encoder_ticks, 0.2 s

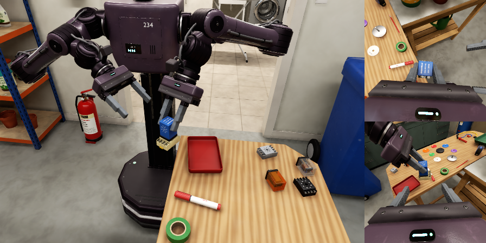R joints 64 32 -50 115 -63 -17 -88, 494 77 224, 37 75 -55, 88 -47 -3, 85. L joints 93 61 -73 115 -75 -5 -66, 542 180 203, 49 -29 -82, -51 -86 0, 34. Torso joints 696. Camera 1090 293 607, -81 -11 -58, -14 99 0
2781,2416,1475,3361,1327,1852,1050,85,3111,2740,1215,3355,1192,1995,1293,34,696

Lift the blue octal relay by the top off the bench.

2792,2389,1448,3346,1328,1802,1052,85,3113,2708,1216,3361,1185,1978,1333,0,696
